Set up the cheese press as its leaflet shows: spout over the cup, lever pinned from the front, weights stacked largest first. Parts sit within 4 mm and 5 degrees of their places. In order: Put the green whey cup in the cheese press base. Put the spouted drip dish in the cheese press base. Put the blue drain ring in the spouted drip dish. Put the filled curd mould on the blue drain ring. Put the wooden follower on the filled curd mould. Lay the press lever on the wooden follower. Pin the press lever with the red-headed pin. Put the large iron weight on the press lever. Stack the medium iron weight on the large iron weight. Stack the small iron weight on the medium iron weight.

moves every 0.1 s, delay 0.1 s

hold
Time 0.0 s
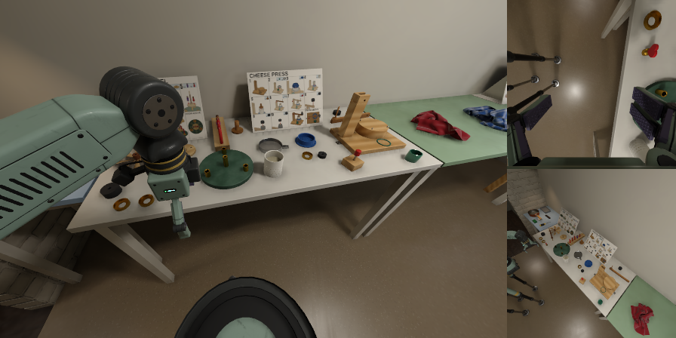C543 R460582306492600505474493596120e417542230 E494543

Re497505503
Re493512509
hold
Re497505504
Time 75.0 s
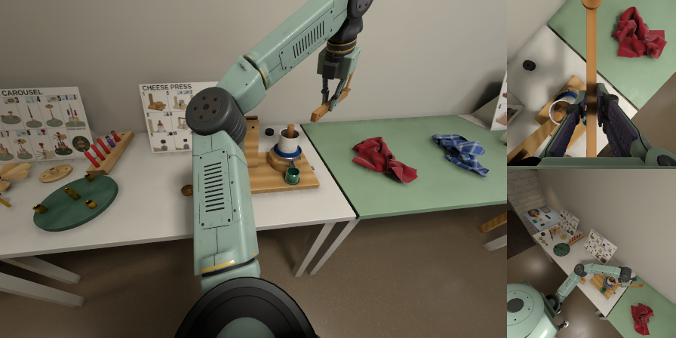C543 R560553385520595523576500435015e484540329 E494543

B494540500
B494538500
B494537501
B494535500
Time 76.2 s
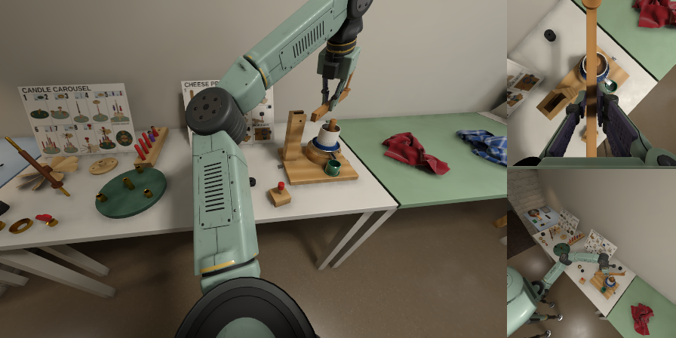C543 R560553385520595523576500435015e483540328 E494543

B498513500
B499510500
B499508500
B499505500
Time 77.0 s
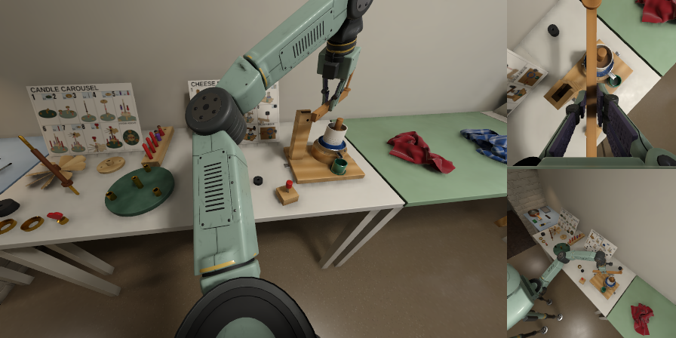C543 R560553385520595523576500434015e482540328 E494543

R504484482500504500500
R509475472500506500500
R516472468500509500500
R529482483500512500500
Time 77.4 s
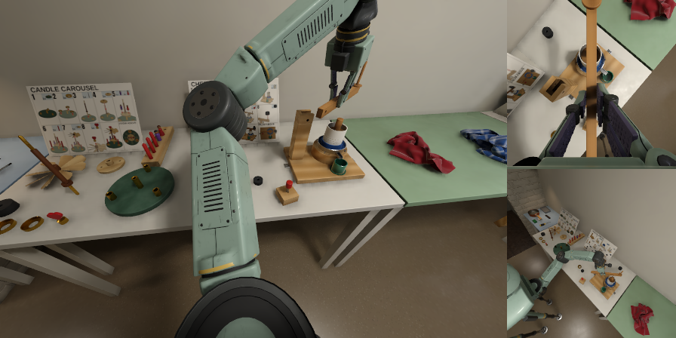C543 R563545376522595522571500429015e482537327 E494543

R540497505500515500500
R537514528500516500500
R526524542501515499500
R515527548501513499500
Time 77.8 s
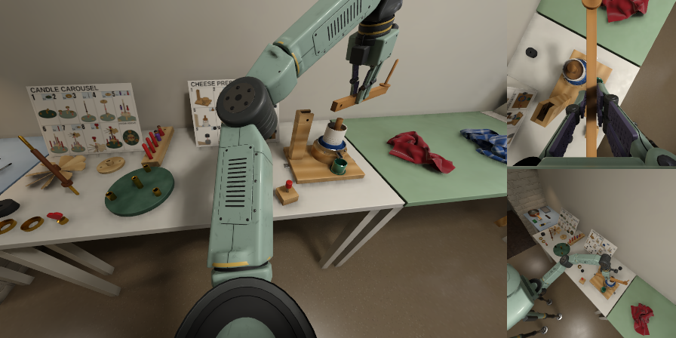C543 R577546381526595515553499415015e497536327 E494543

R509527548501512499500
R505524542501509499500
R502519531502505500500
R499516525502504500500
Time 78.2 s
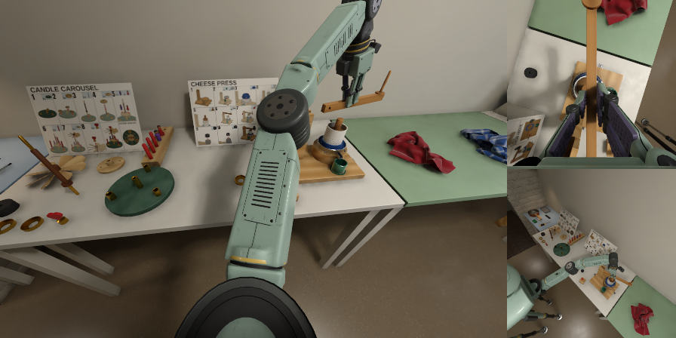C543 R581557399529595510539498408015e515541328 E494543

R499516517
R499518510
R498513505501500501500
hold
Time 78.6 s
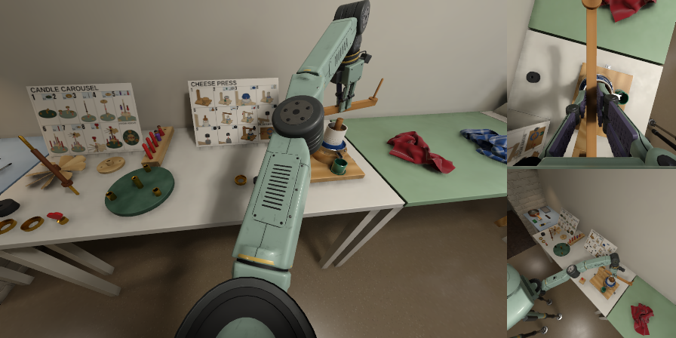C543 R581564405529595511536500407015e522544327 E494543

hold
hold
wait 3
R499499500
R497499501500500499500
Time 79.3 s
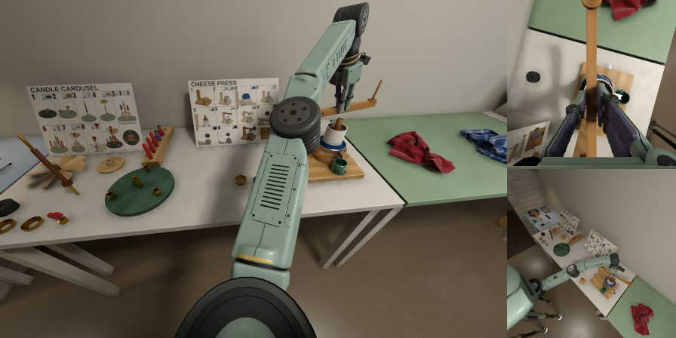C543 R581564405529595511536500407015e521544328 E494543

R495499502
R495500502
R495500502
R495500503
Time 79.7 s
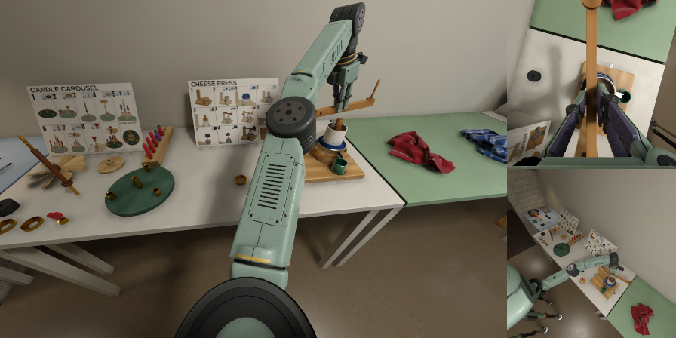C543 R579564406530595511536500407015e519545329 E494543

R495500503
R496500503
R495500503
R496500503
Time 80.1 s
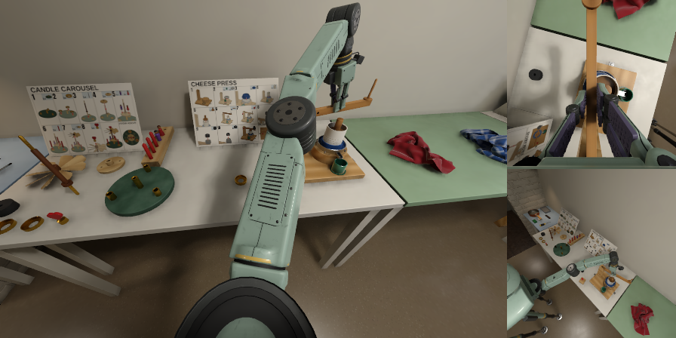C543 R577565407530595511536499407015e519544329 E494543

R497500501500502500500
R497501498500505500500
R496501496501507500500
R496501495501507500500
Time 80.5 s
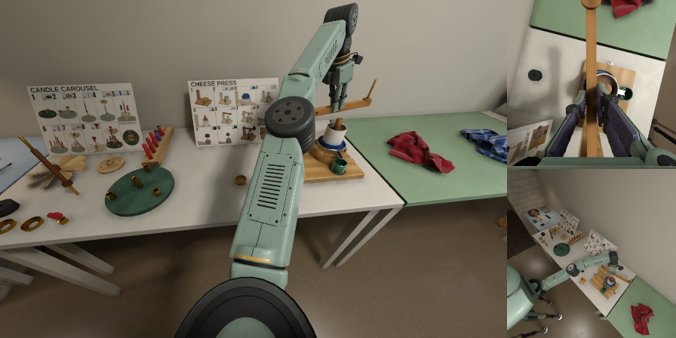C543 R576565407530595510533499406015e518545329 E494543

R496501495500507500500
R496502495500507500500
R496502496500506500500
R496502496500506500500
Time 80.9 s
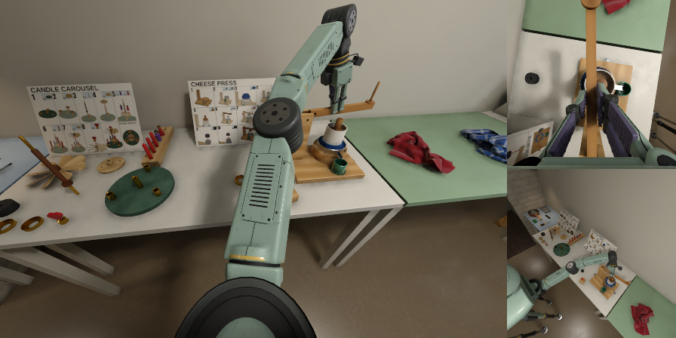C543 R575565404531595507525499403015e513546331 E494543

R497502495500506500500
R496502495501506500500
R496502496500505500500
R496501496500505500500
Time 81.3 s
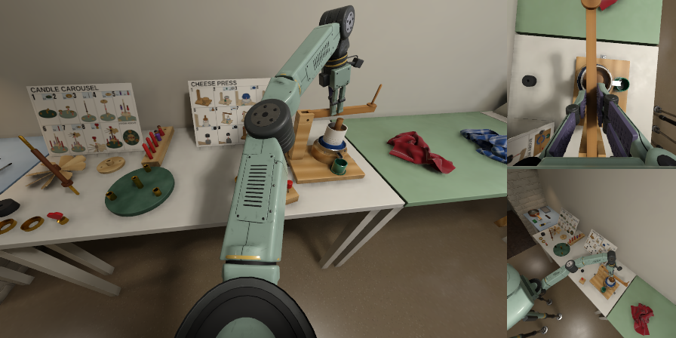C543 R574566402531595505518500402015e509547332 E494543

R497501496500505500500
R496501496500504500500
R496502497500503500500
R495502498
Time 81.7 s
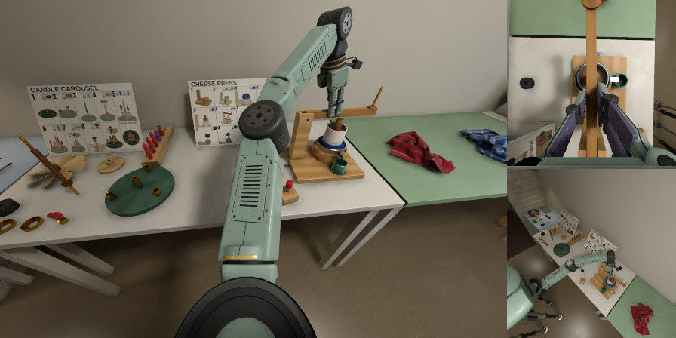C543 R572566400531595503512500401015e506548332 E494543

R495501498500501499500
R495502498500501499500
R495502499
R495502499
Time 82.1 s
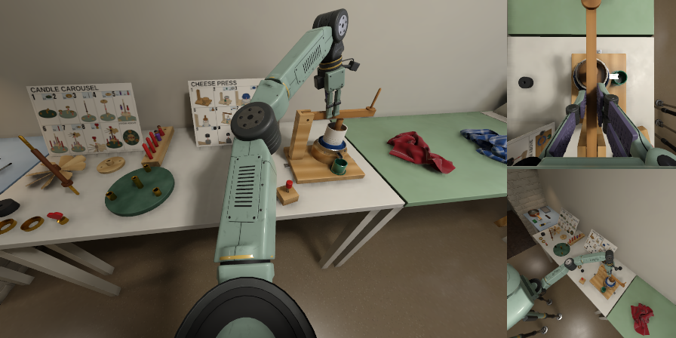C543 R570567400532595503510500401015e501549333 E494543

R496502500
R497503500
hold
R499501500
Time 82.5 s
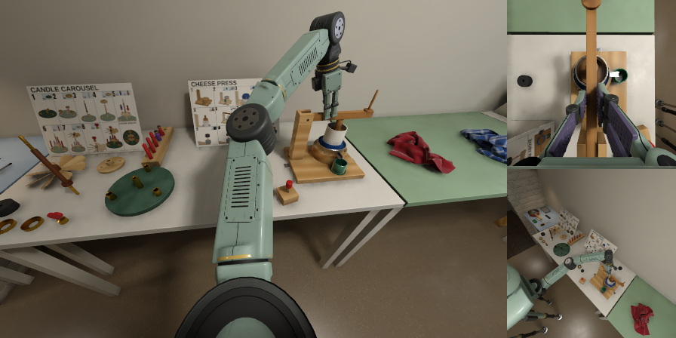C543 R569569399532595503510500401015e499550334 E494543

hold
hold
R499501500500500500517
hold
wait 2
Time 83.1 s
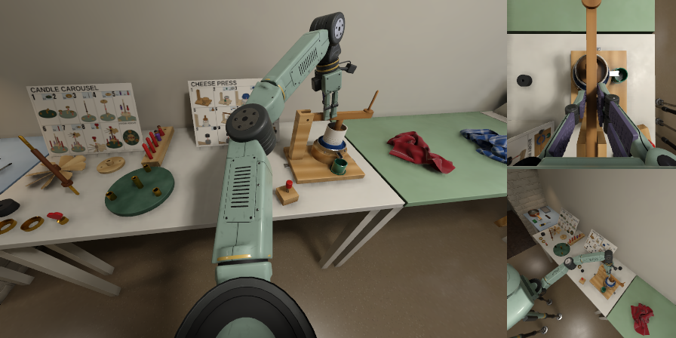C543 R568569399532595503510500401020e498550334 E494543

hold
hold
R499495500
R495485500
